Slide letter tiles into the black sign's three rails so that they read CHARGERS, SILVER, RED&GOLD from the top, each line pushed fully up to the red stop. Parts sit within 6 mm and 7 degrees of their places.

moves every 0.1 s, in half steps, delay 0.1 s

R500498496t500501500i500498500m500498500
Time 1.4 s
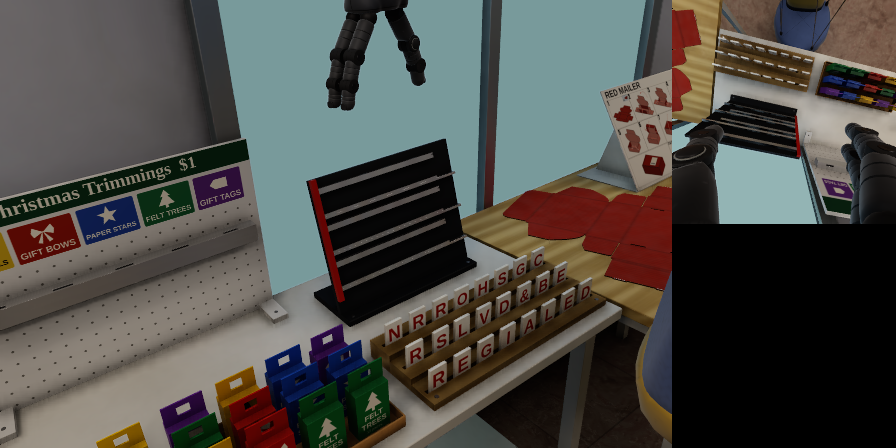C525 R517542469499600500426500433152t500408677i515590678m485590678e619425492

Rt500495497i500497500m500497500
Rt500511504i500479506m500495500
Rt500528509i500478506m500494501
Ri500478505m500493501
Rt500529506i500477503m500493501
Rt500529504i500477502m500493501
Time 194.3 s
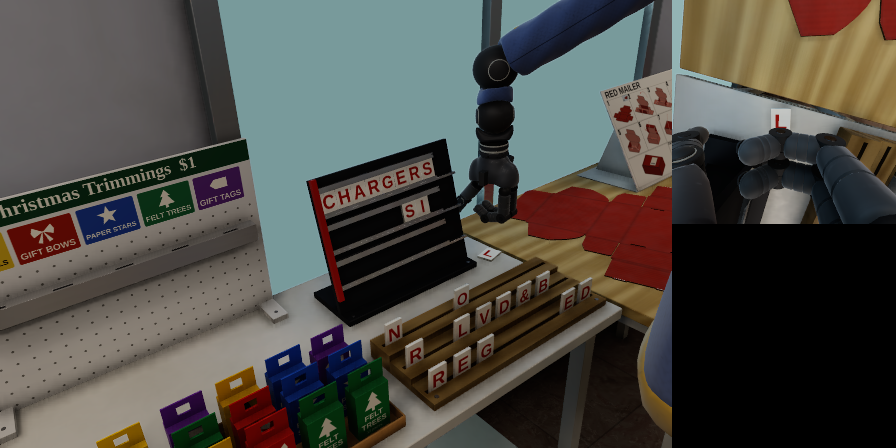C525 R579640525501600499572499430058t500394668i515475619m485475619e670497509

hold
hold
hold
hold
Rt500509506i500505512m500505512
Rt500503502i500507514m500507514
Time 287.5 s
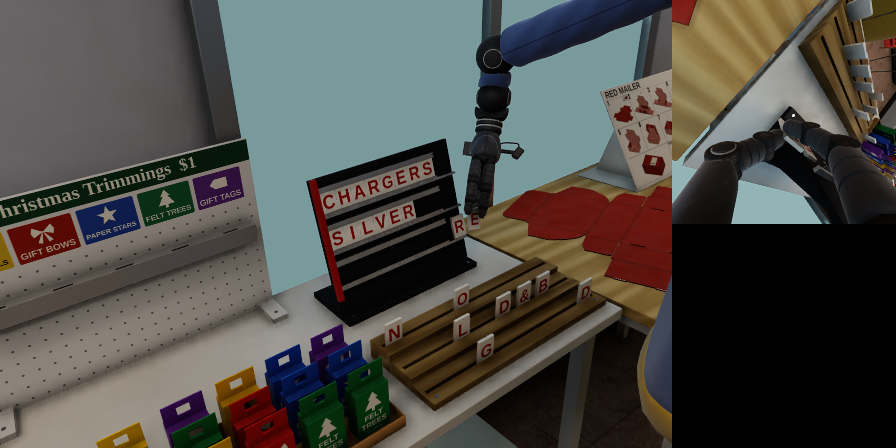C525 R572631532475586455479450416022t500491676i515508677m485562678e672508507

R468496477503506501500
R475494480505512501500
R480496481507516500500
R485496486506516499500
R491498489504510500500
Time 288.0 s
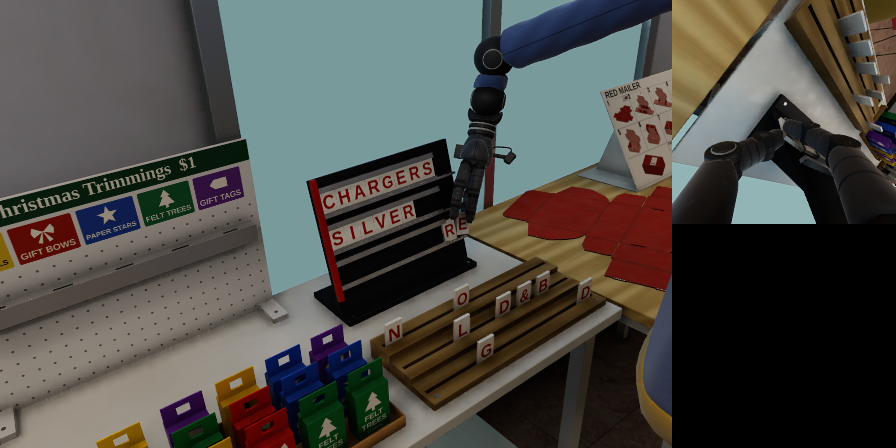C525 R564630527472588461471453416022t500491676i515508677m485562678e674509507

R494500494501506502500t500503498i500497497
Rt500505497i500496496
Rt500506496i500494495
Rt500507496i500491495
Rt500507497i500487495
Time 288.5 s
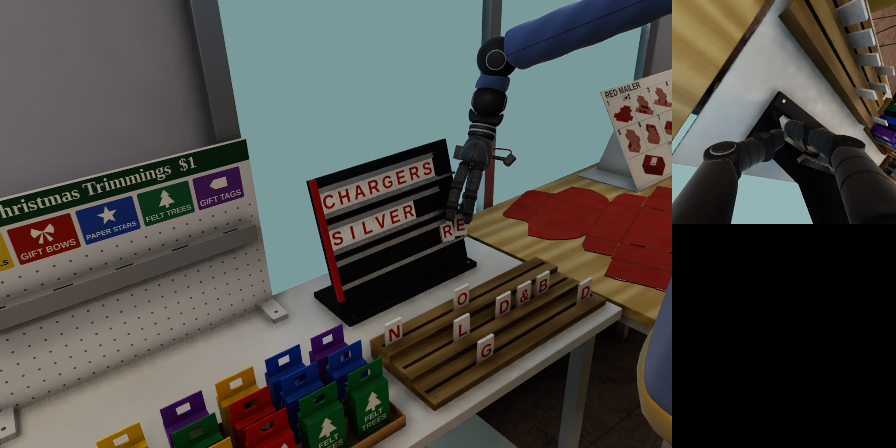C525 R563631527470588463468454417022t500491674i515510675m485562678e676510506

Rt500502500i500501497
Rt500498503i500509499
Rt500496504
Rt500493505i500509499
Rt500495502i500506501
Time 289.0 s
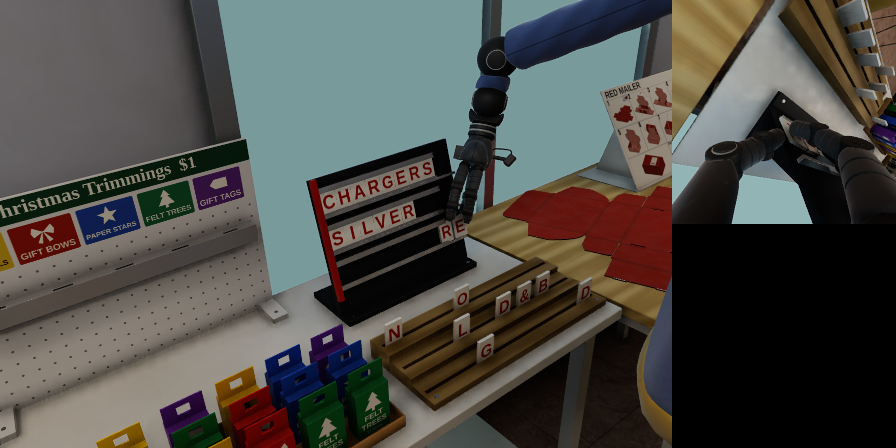C525 R563631527470588463468454417029t500489678i515517674m485562678e676510506

Rt500500499i500502503
Rt500502498i500498503
Rt500502498i500497503
hold
hold
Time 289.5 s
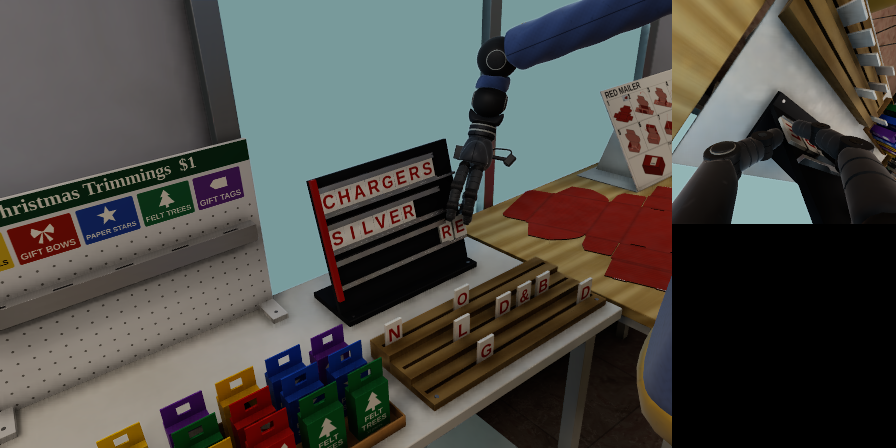C525 R563631527470588463468454417031t500488677i515519678m485562678e676510506

R508496507
R521492513502500499500
R540480498503498498500
R553468472506496499500
R548462440509492499500e564480479
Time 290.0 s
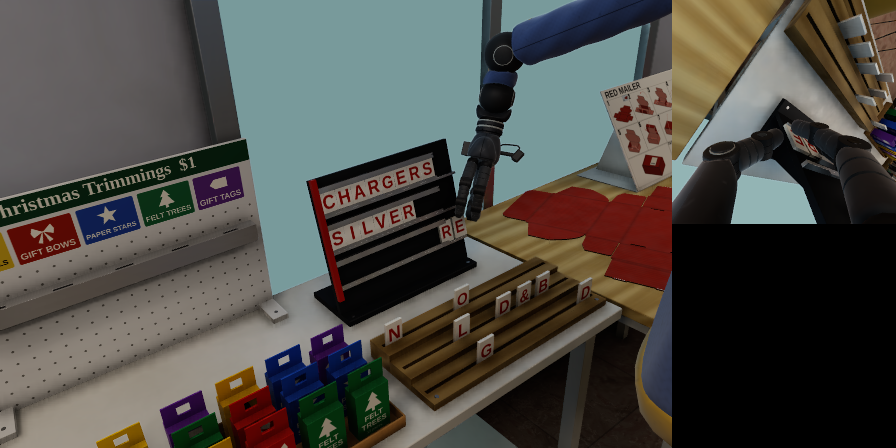C525 R570629527471589464468456416030t500488677i515519678m485562678e680509505

R540464417512492497500e561478478
R519478404512492497500
R500490396511490498500
R489500396511490498500
R484504396512490497500
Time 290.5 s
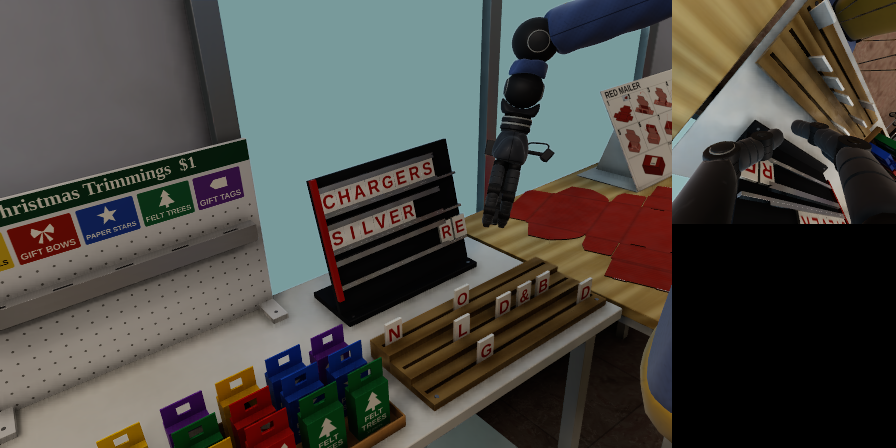C525 R576623503475593473475466409030t500488677i515518678m485562678e695505500

R484506396512492497500
R483506394511492498500e485506506
R484506396511490498500e474506510
R483510399511490498500e466512513
R486522411511492498500e466520513
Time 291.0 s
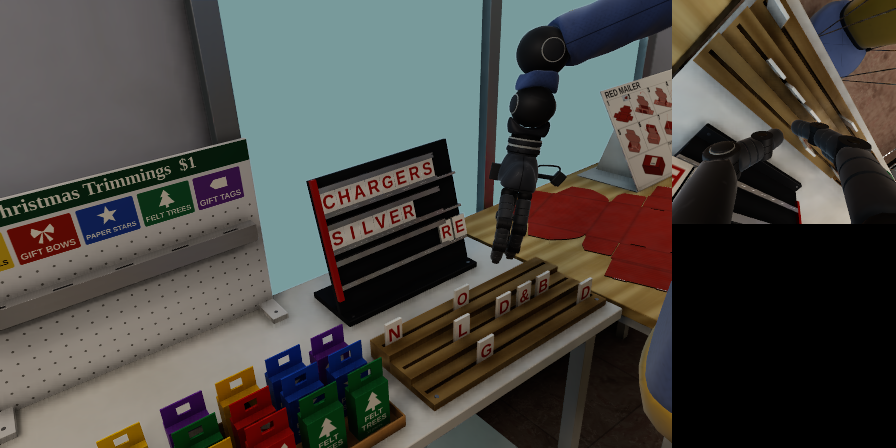C525 R572626476479596482482478404030t500488677i515518678m485562678e692507501

R488530426509494499500e465524511
R494534453504496500500
R499530478
R501516490
R501504495
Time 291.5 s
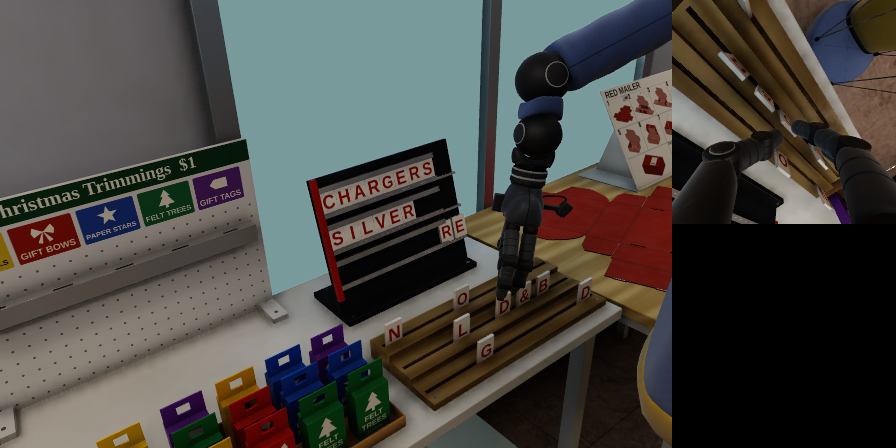C525 R569634463480597487486484402030t500488677i515518678m485562678e683512504

hold
R499498498
hold
hold
R499510498
R500522500503500501500
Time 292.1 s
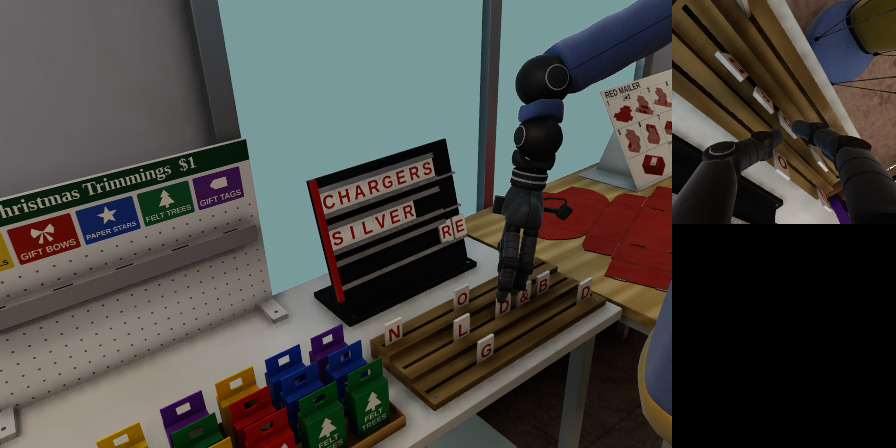C525 R569635463480597487486484402030t500488677i515518678m485562678e683513504

R500526500
R500524500
R501518495
R503510494
R501502495
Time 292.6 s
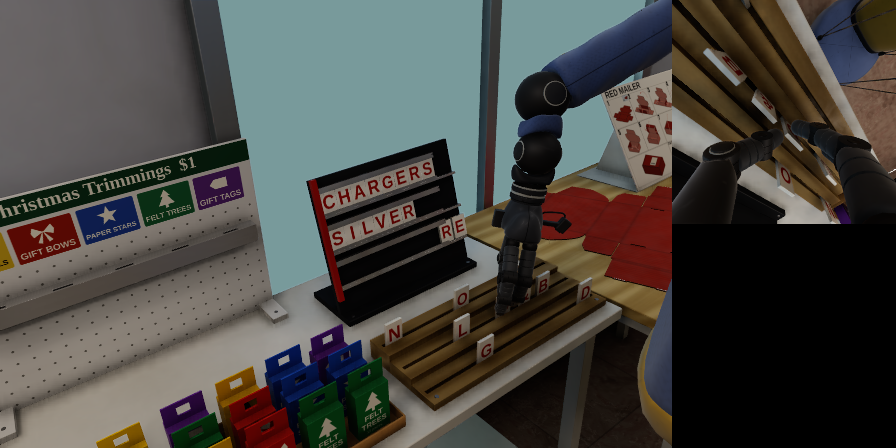C525 R570642463480597488486484402030t500488677i515518678m485562678e682516504

hold
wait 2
Rt500504498i500488497
hold
Rt500504498
Rt500504499i500491498
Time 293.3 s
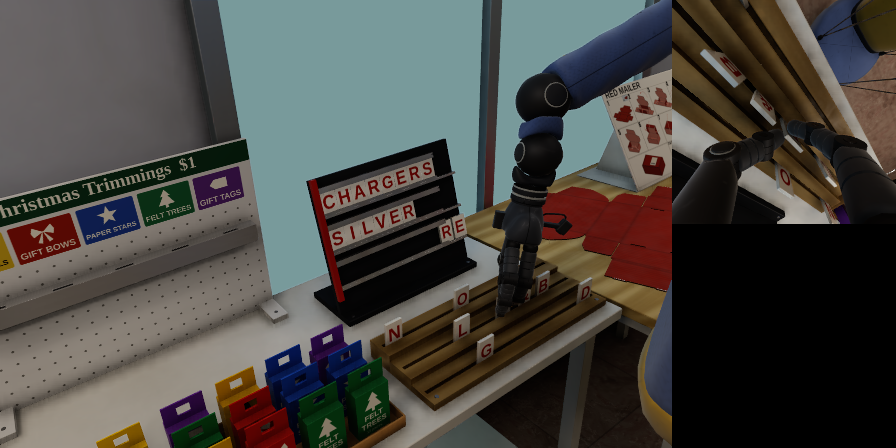C525 R570642463479597488486485402024t500490676i515511677m485562678e682517504

Rt500506498i500488497
Rt500508497i500485495
Rt500509495i500484493
Rt500510495i500482491
Rt500511494
hold
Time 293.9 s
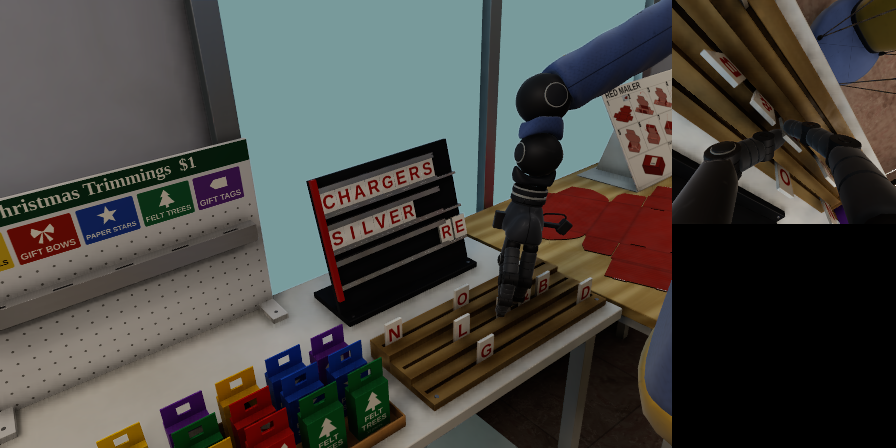C525 R570642463479597488486485402022t500490675i515508677m485562678e682517504

hold
R499476498
R500450500e511474498
R500426504499502498500e521462500
R503414517495502499500e534458494
R512434549491502501500e545462486
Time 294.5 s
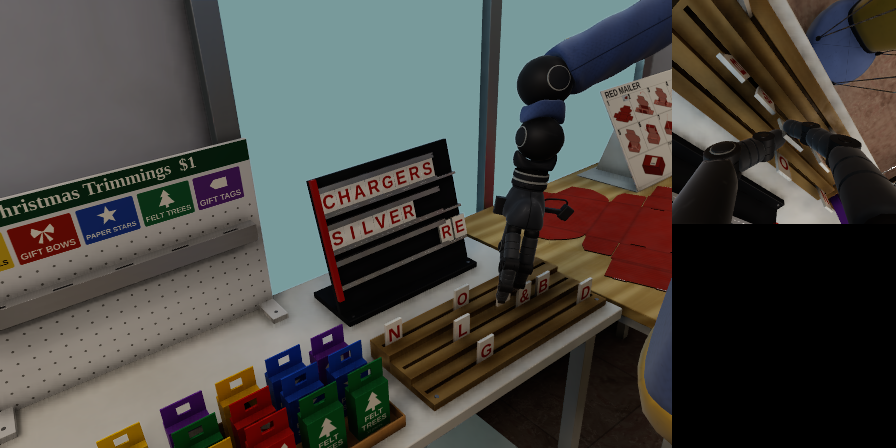C525 R570633464480597488485484402022t500491675i515508677m485562678e684512504

R520462583488502500500
R524484602486502499500
R524496606486502499500
R523500604487502501500
R524500602488502500500
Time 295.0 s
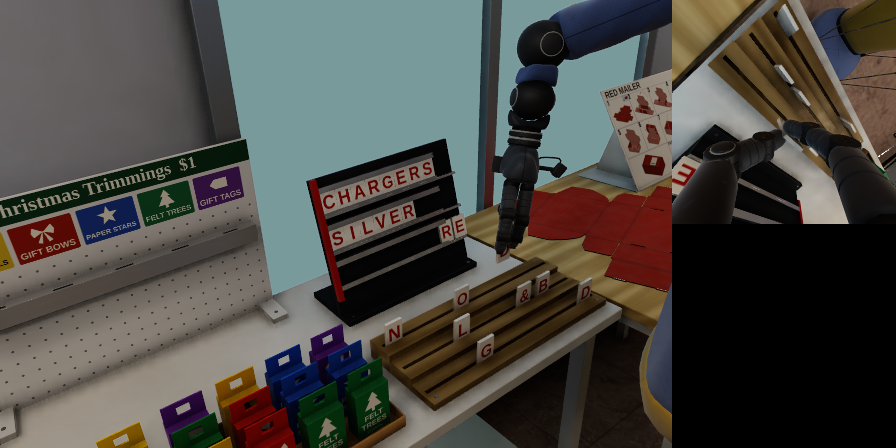C525 R575624486479595477484473405022t500491675i515508677m485562678e694505500

R525500603488504500500e497492502
R522500603488504500500
R513504603488502500500
R502510600488502500500
R485518590490502499500
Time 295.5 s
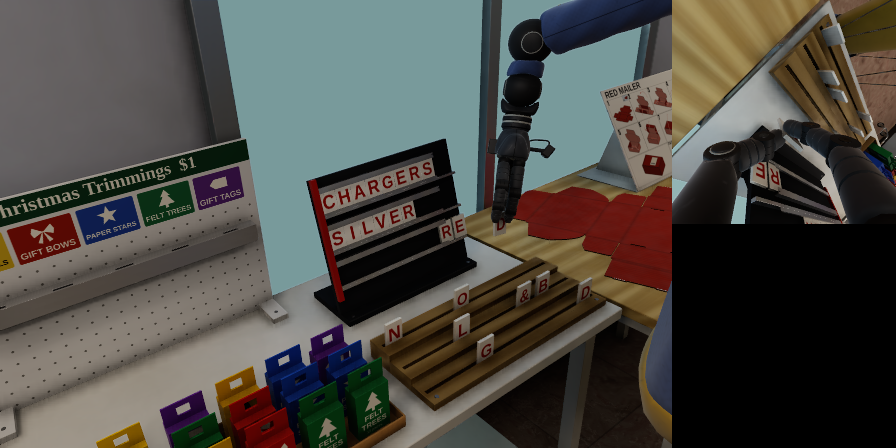C525 R581624515478591465482460410022t500491675i515508677m485562678e692505501

R471522574492502498500
R469518550495502499500
R474512531
R486506512502500499500
R496500500
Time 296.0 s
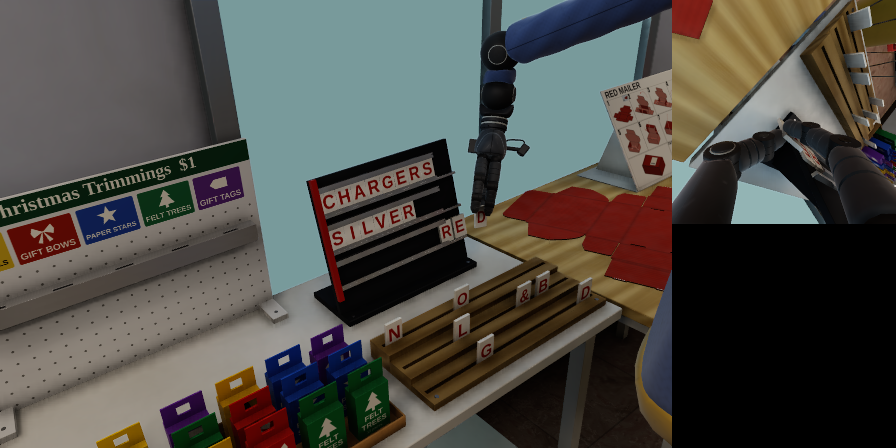C525 R575630533477587457480453414022t500491675i515508677m485562678e675508507

hold
hold
hold
R495498496495502503500
R490498494489504504500
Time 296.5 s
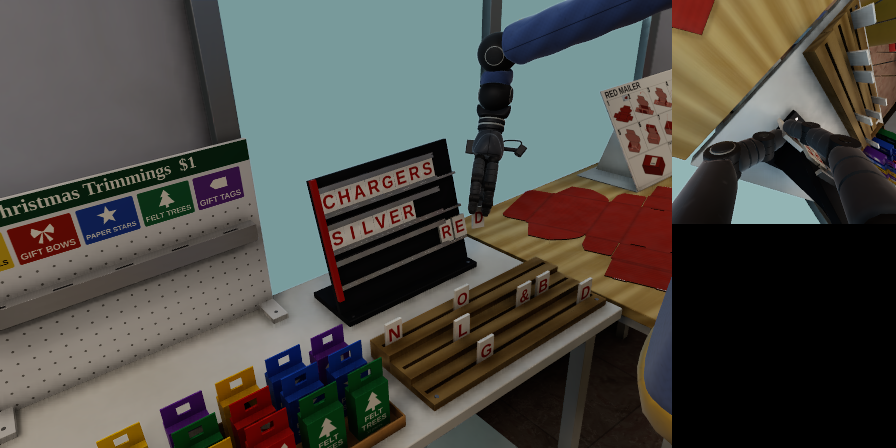C525 R575630534477588458480453414022t500491675i515508677m485562678e674509507

R489500493487504505500e477512504
R488498491488504507500e480508505
R479498484493502504500
R471498478
R470496476503506501500
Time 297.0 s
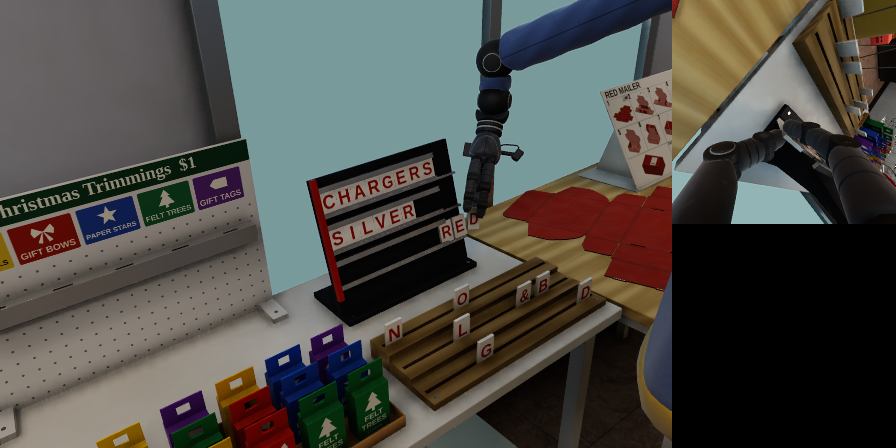C525 R571631532472582450480444420022t500491675i515508677m485562678e670510508

R475494480504512500500
R481496483504514500500
R484496484505516501500
R491498489504512500500
R497498495t500503500i500497498
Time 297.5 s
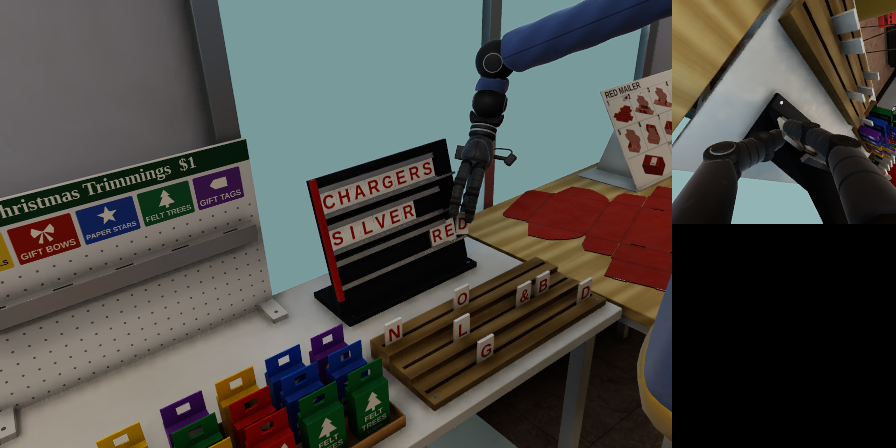C525 R564631527468584456472447420022t500491675i515508677m485562678e675512506

Rt500504499i500496496
R498500497t500506499i500494496
Rt500507498i500491494
Ri500487494
Rt500499500i500502497
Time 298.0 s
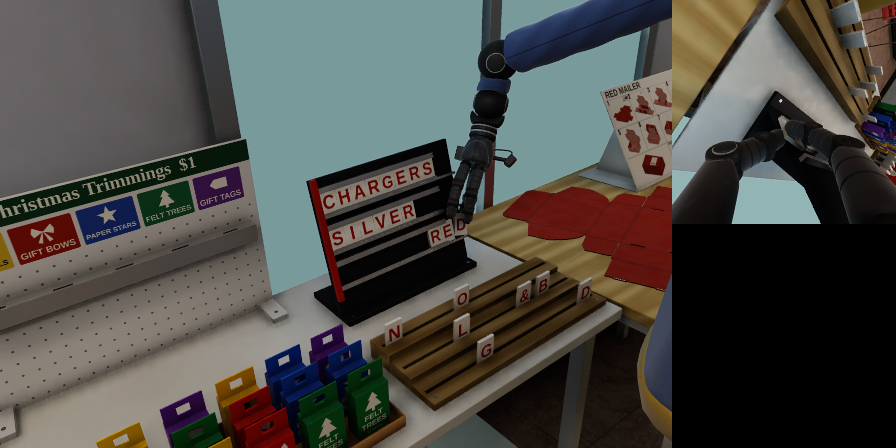C525 R564631527467584457470447420022t500492675i515510676m485562678e676512506

Rt500495502i500509499
Rt500491503
Rt500488504i500510500
Rt500496501i500505502
Rt500502499i500501503
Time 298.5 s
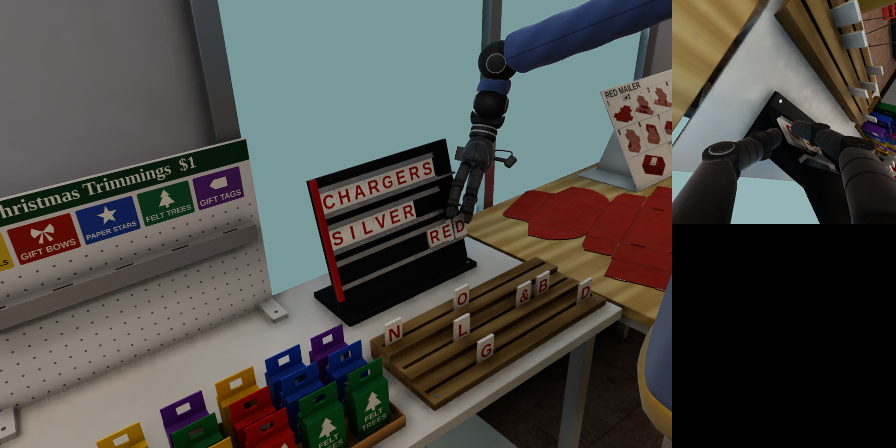C525 R564631527467584457470447420034t500484678i515519675m485562678e676513506

Rt500505498i500498503
Rt500504499
Ri500498501
hold
Ri500499500
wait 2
R511494507
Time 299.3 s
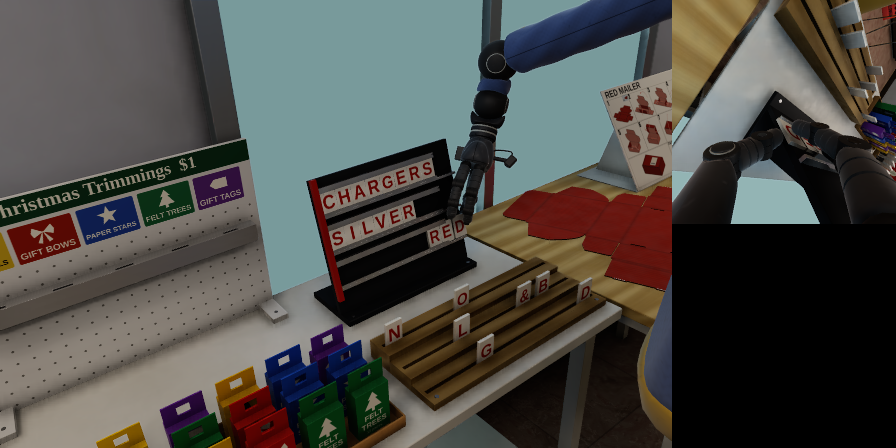C525 R564631527467584457470447420031t500488677i515519678m485562678e676513506

R524492514
R541478495506498499500
R553466465511496498500
R554462434515492498500
R544466412517490497500
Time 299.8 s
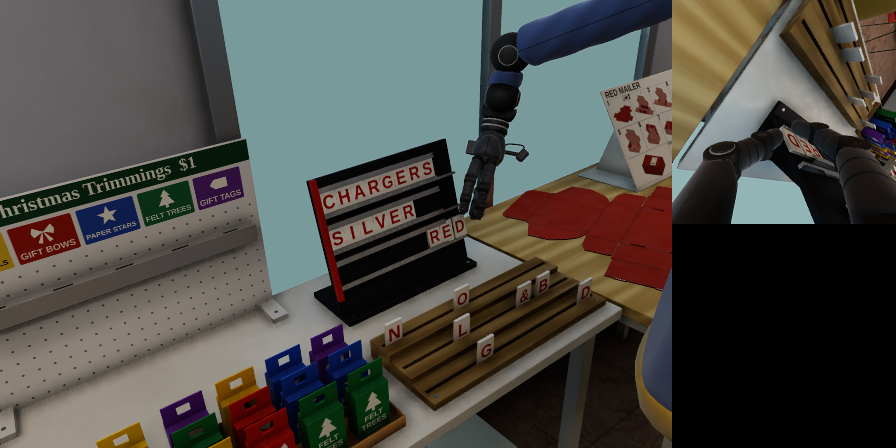C525 R572627526468586460471451418031t500488677i515519678m485562678e685510503

R529478398516490495500e556482477
R515492394516490495500
R507502392517490497500
R507506392517490497500
R508510389516490495500
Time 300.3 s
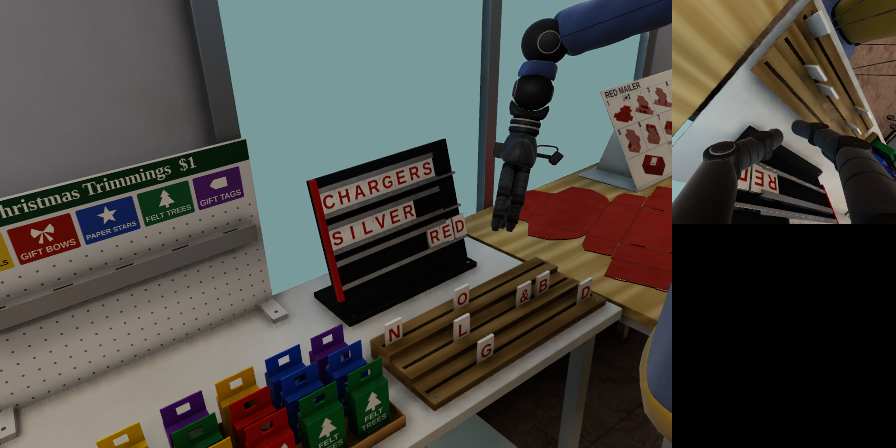C525 R579624500474593473477467408031t500488677i515519678m485562678e700506497

R506512390516490495500
R504522403517490497500e490512503
R505532421512492497500e485512506
R502536448506494499500
R502532476
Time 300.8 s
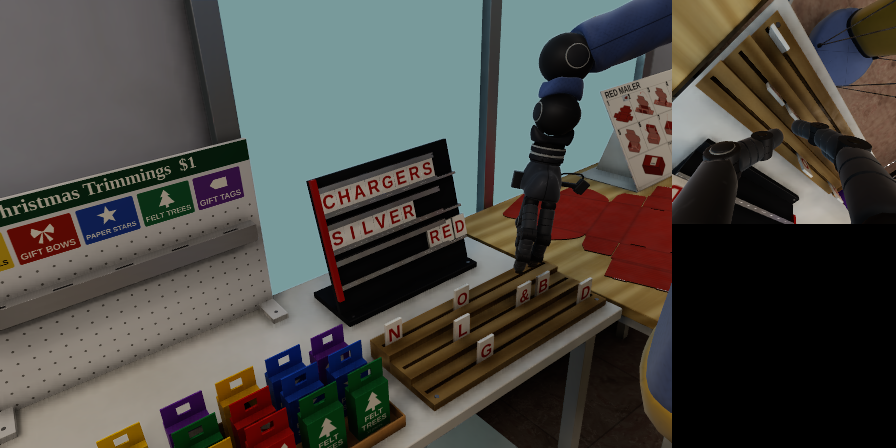C525 R581630474479597486484483403031t500488677i515519678m485562678e699509497

R502518492500500500500
hold
R500498496
hold
hold
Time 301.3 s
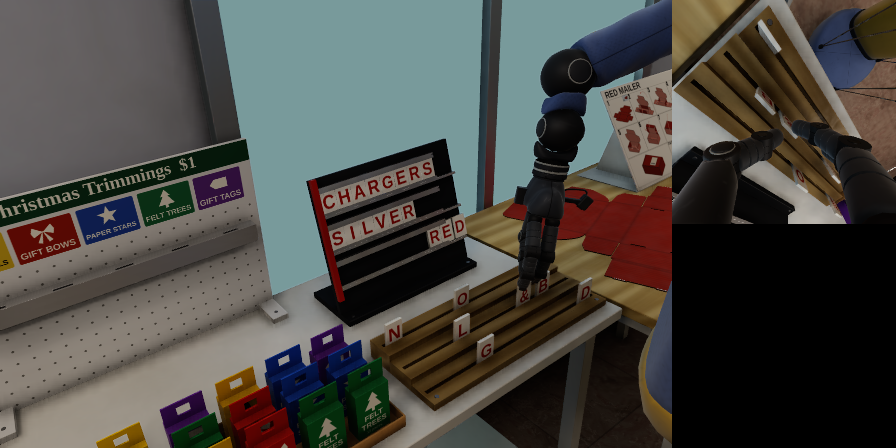C525 R582635471480597487485484402030t500488677i515519678m485562678e698511498

hold
R499510498502500499500
R499522498
R501526497503500501500
R501522497
R501516495
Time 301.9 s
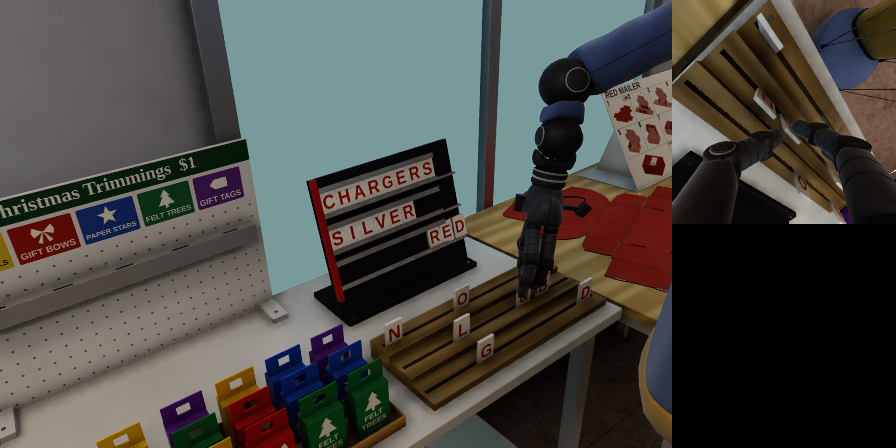C525 R581639471480597488485485402030t500488677i515519678m485562678e697513498

R502510492
R501504495
hold
hold
Rt500505498i500489499
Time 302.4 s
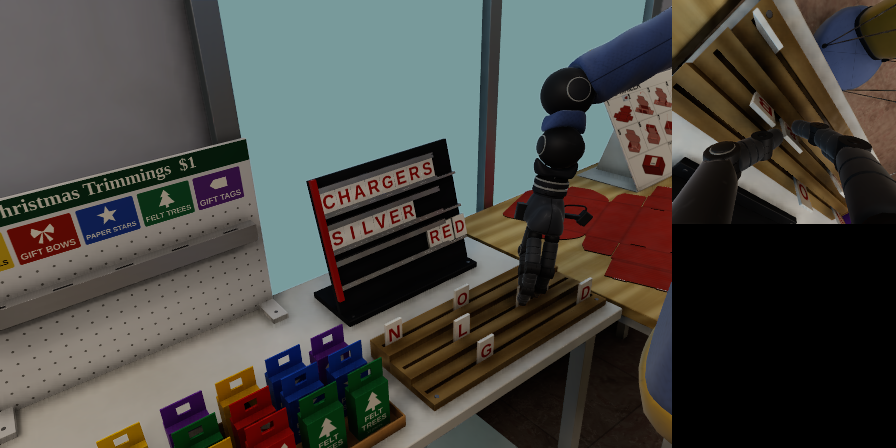C525 R582642470479597488485485402030t500488677i515519678m485562678e696515498

Ri500487497
Rt500504498
Rt500503498i500491497
Rt500504497i500488495
Rt500506496i500484493
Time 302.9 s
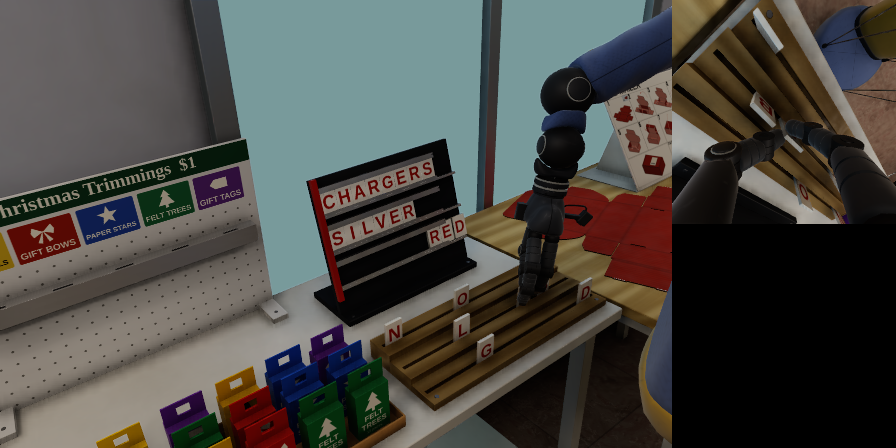C525 R582642470479597488485485402024t500490676i515511677m485562678e696515498

Rt500507495i500482491
Rt500509496i500482491
Rt500511496i500482491
hold
hold
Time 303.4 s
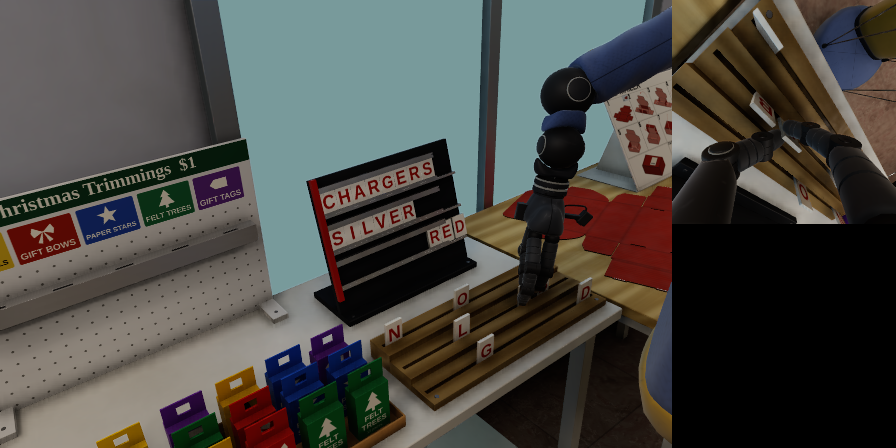C525 R582642470479597488485485402023t500490675i515507676m485562678e696515498

R501474497
R499448498
R500424507497500499500
R500414523493500500500e526460492
R502434559488502500500
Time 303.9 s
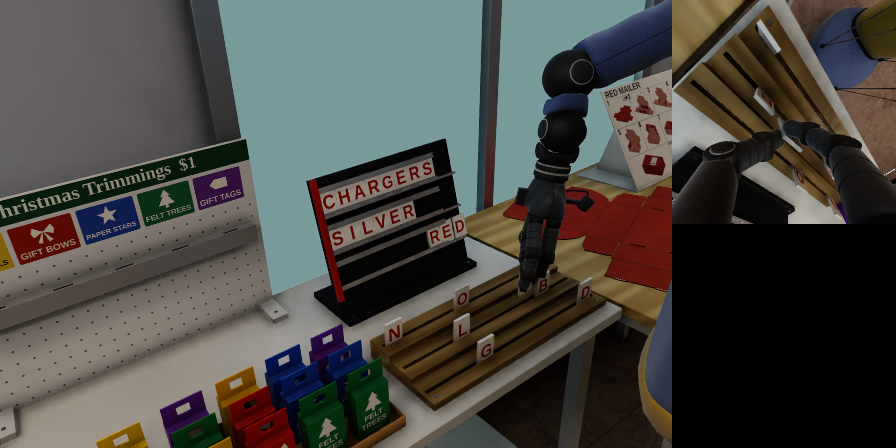C525 R582633471479597488485484402022t500490675i515508676m485562678e699511497

R502466591484504500500
R505488608483504498500
R505498613484502500500
R503500609486502499500
R503500609486504499500e463498519
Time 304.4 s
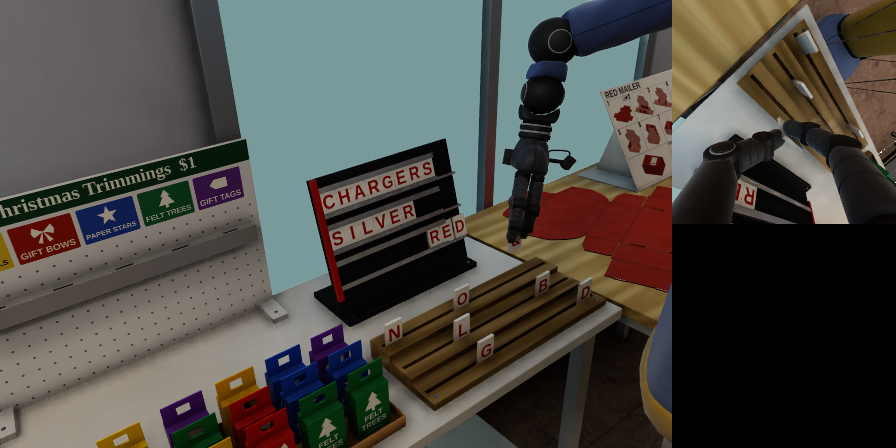C525 R583624495479594474483470406022t500490675i515508676m485562678e701506497

R495504607486504499500e448498523
R487508606487504501500
R475518593488502500500
R465522580490502499500
R465520555495502499500
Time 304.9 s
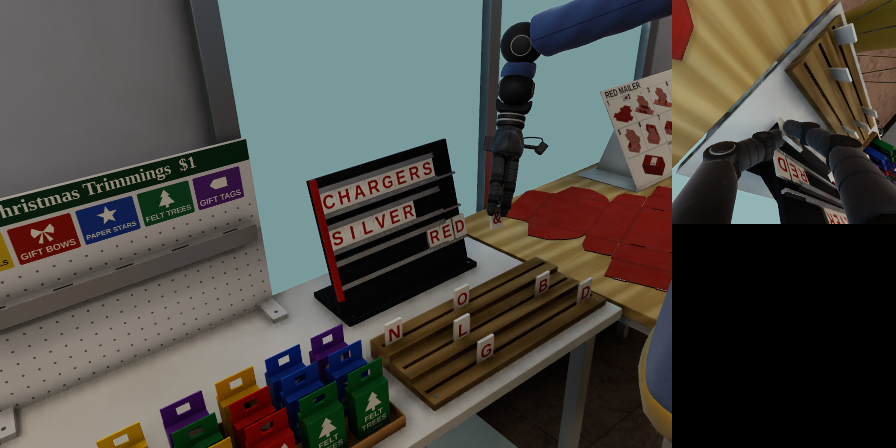C525 R581626524477589461481456412022t500490675i515508676m485562678e686507503

R473514529497500499500
R485506511500500500500
R496500500
R499496498
hold
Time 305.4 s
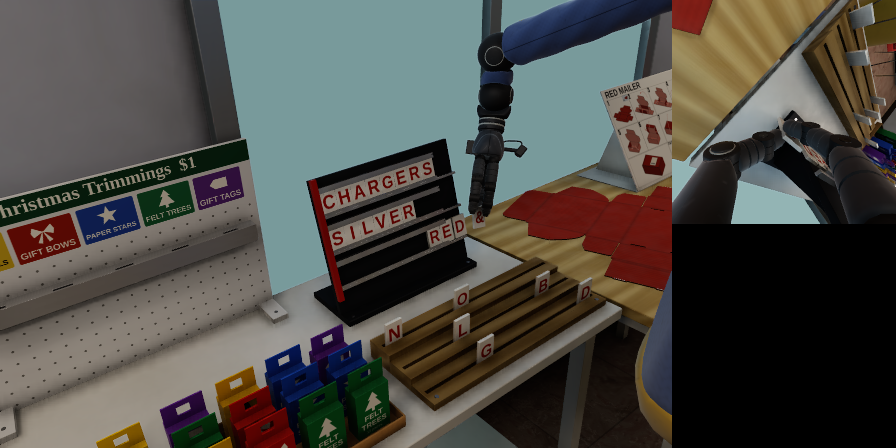C525 R575630533477587457480453414022t500490675i515508676m485562678e674510507

hold
hold
R491498492500502500500
R480500486500504500500
R473498481
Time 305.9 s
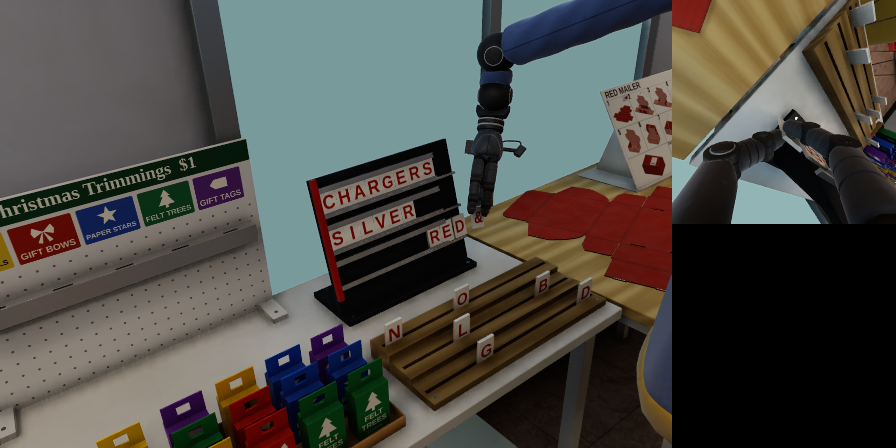C525 R574630533477588457479453414022t500490675i515508676m485562678e674510507

R468498477500502500500e480502505
R470496476502506499500
R474494478504512500500
R481496483505516501500
R487496485504516500500
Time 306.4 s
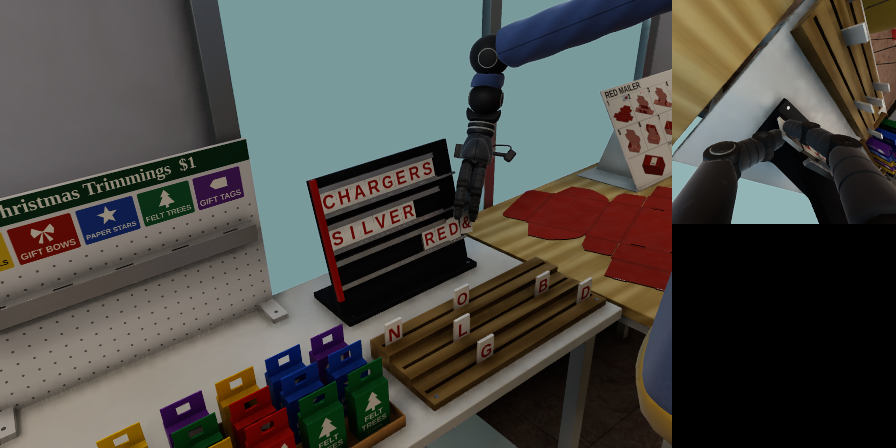C525 R566630528475588460474454415022t500490675i515508676m485562678e673511507

R491498489504510500500
R494500494503504501500
hold
Rt500504499i500498499
Rt500505499i500496498
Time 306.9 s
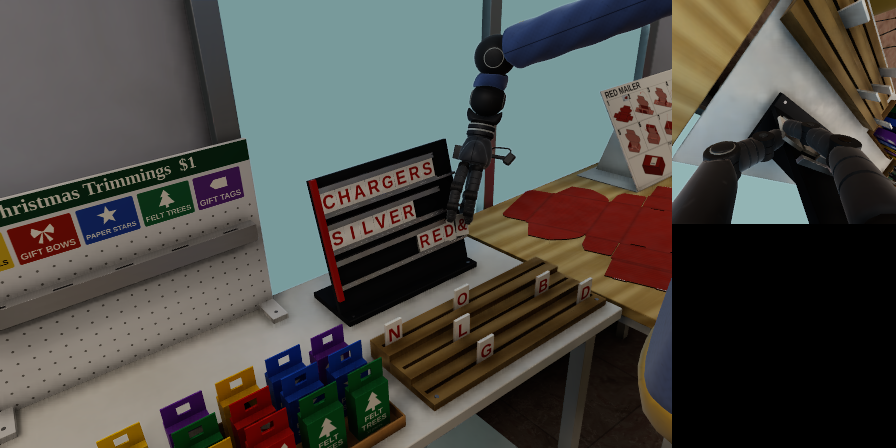C525 R564631527472589465467457416022t500490675i515508676m485562678e676512506

Rt500507498i500495497
Rt500503500i500505499
Rt500500501i500509499
Rt500496502i500509499
Rt500491503i500510499
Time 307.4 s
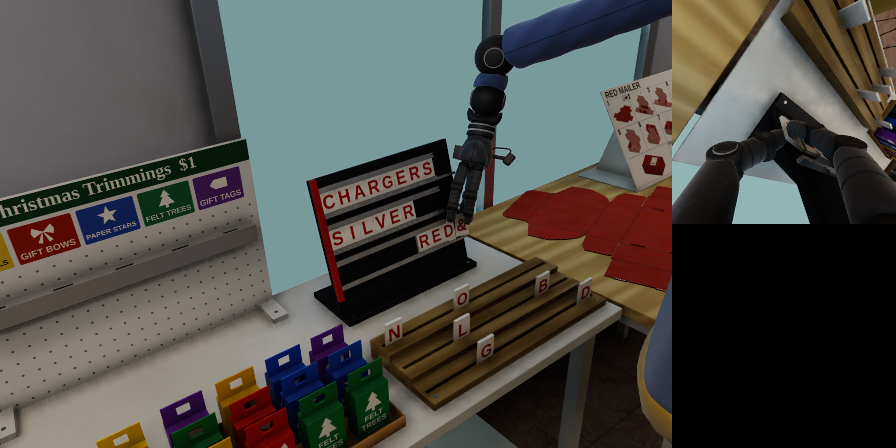C525 R564631527472589465468457416023t500492676i515514676m485562678e676512506

Rt500491502i500505500
Rt500498500i500500502
Rt500502499i500497503
Rt500504499
hold
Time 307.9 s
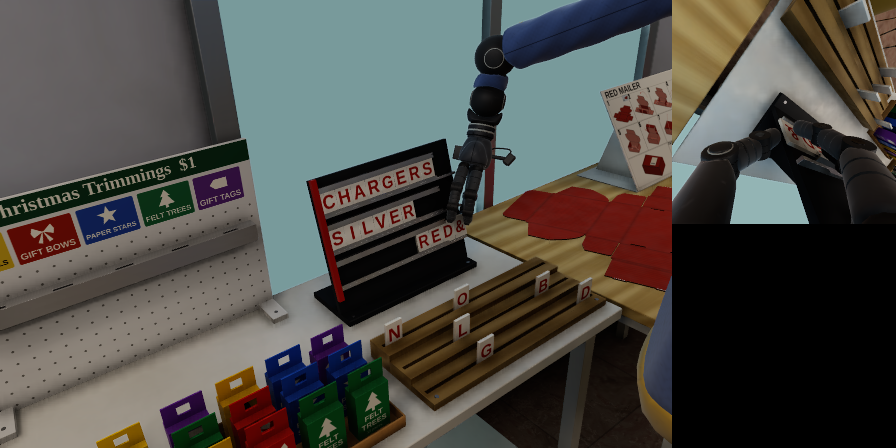C525 R564631526472589465468457416034t500485678i515520677m485562678e676512506

hold
R509496508
R524492514
R544476493502500499500
R556462461506498499500
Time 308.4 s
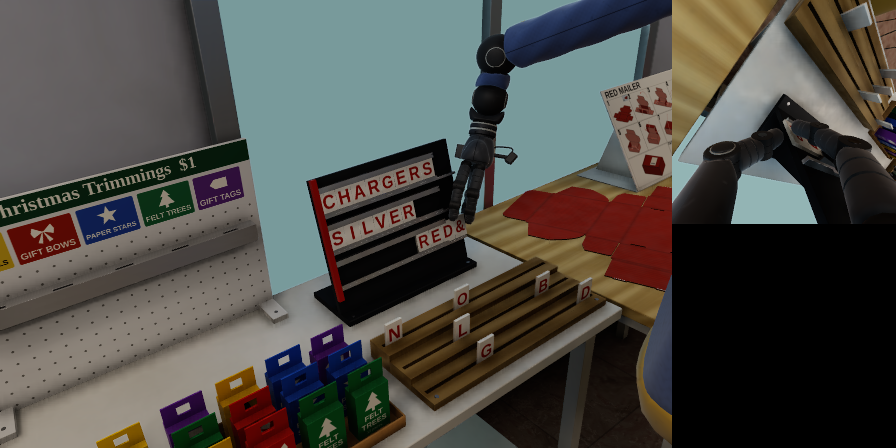C525 R566631528472589465467457416030t500488677i515519678m485562678e678511506

R547460429509494499500
R528466405507492500500
R504480394506494499500e531490489
R484494392508494498500
R470500392508492498500
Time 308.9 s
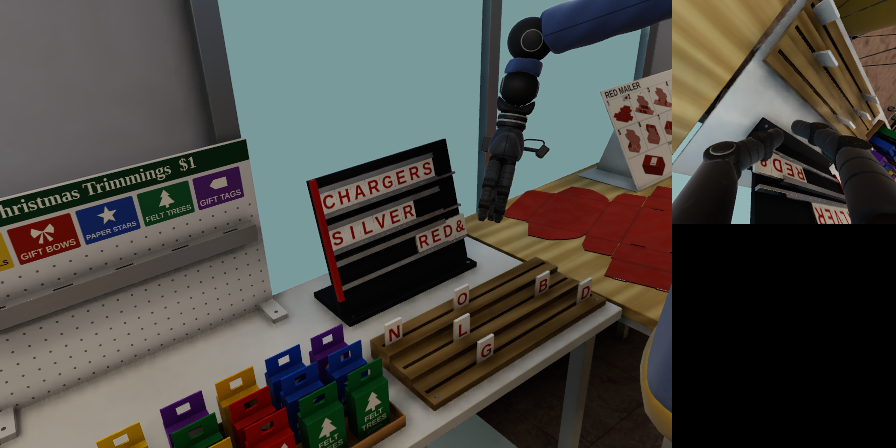C525 R576623509474592470471463412030t500488677i515519678m485562678e694507500

R469502393506492499500
R469504391507494500500
R470504392507494500500e475508510
R468502392507494500500
R468502392507492500500
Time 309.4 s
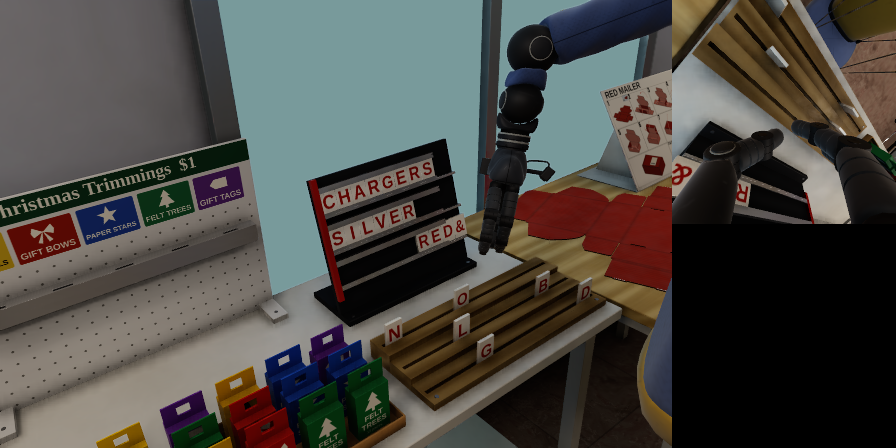C525 R568624480477594477476471407030t500488677i515519678m485562678e690509502

R468504392507492500500
R470504392508494498500
R470506392508494498500e423524519
R470510395507494500500e417524516
R475526408507494500500e421532511
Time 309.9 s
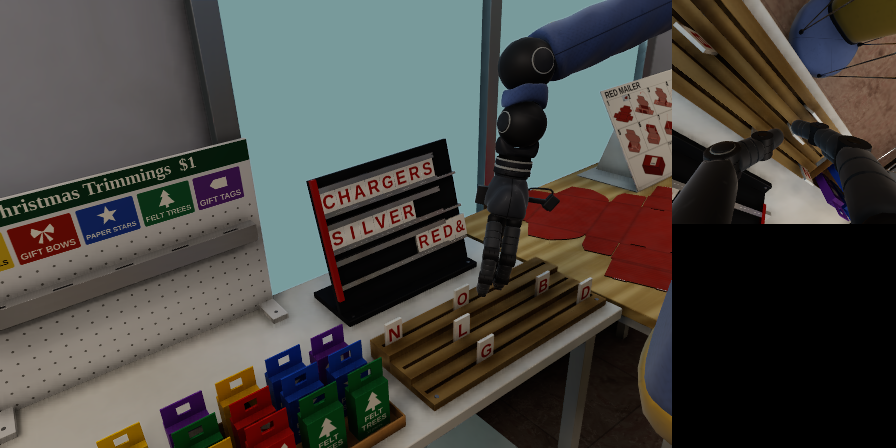C525 R559626451479596483482479404030t500488677i515519678m485562678e671515507

R482542429506494499500
R491546461504496500500
R499538487
R502520496
R501506497
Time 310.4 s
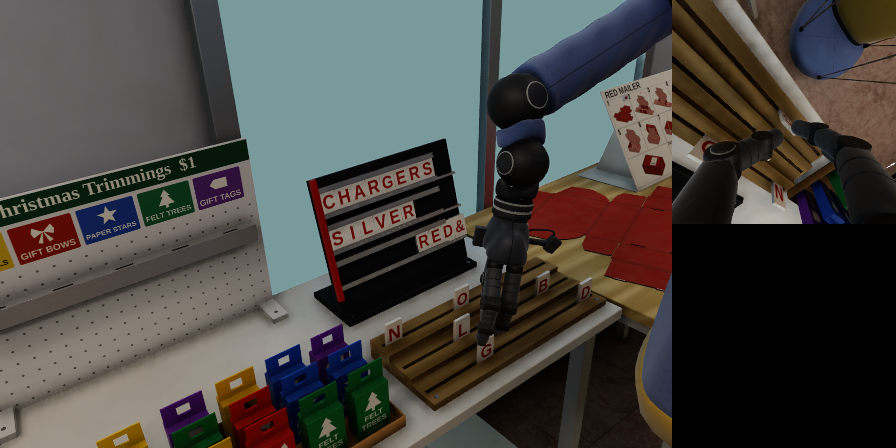C525 R554637436480597487486484402030t500488677i515519678m485562678e656525508

hold
hold
hold
hold
hold
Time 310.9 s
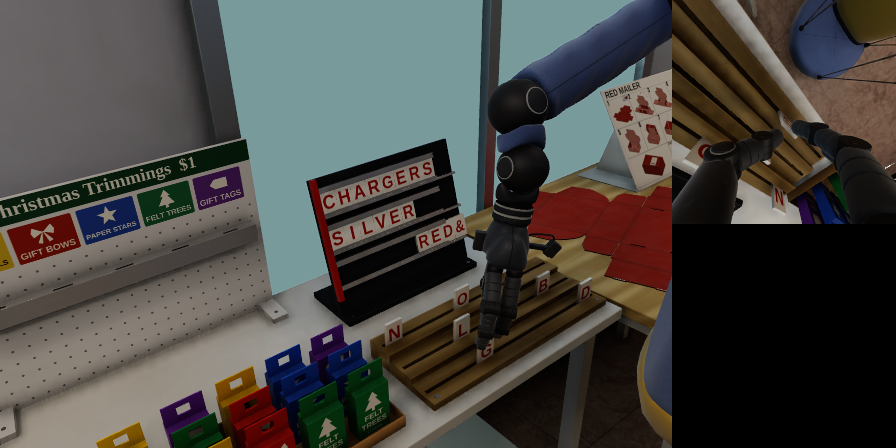C525 R554638436480597487486484402030t500488677i515519678m485562678e656525508

hold
hold
R501498497
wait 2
R499510498
R500522500
R500526500503500501500
R501524497
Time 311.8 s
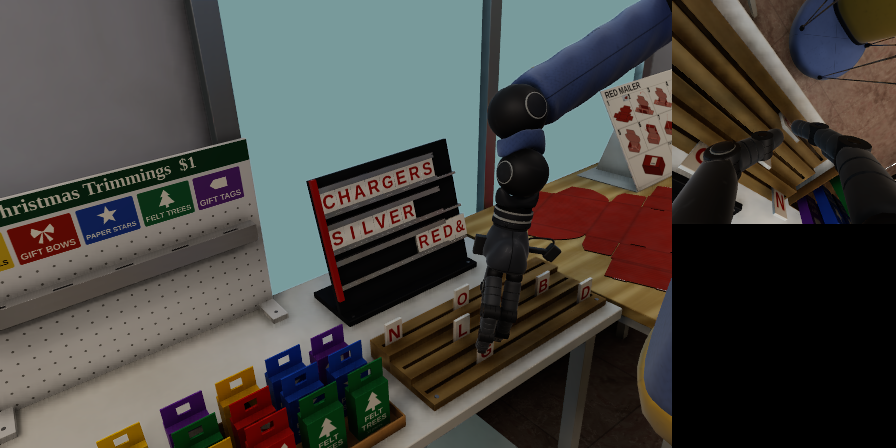C525 R555641437480597487486484402030t500488677i515519678m485562678e656527508

R501518495
R501510495
R501504495
hold
hold
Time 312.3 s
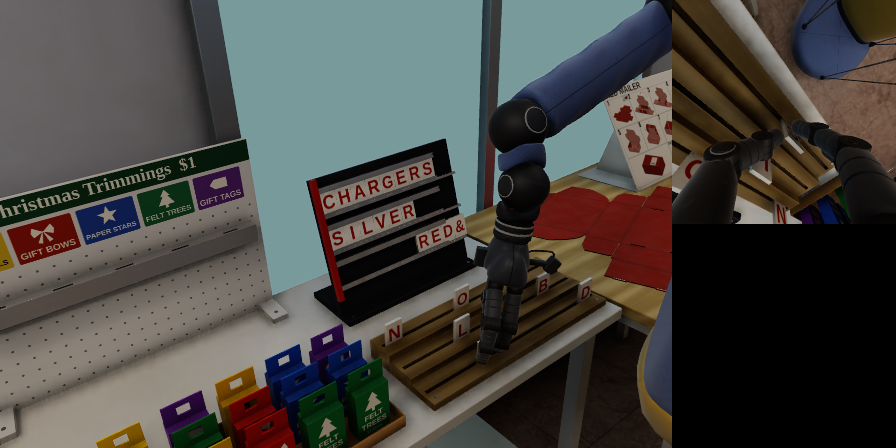C525 R555645436480597488486485402030t500488677i515519678m485562678e656530507

Rt500504498i500487498
hold
Ri500490498
Rt500504498i500492497
Rt500506497i500489495
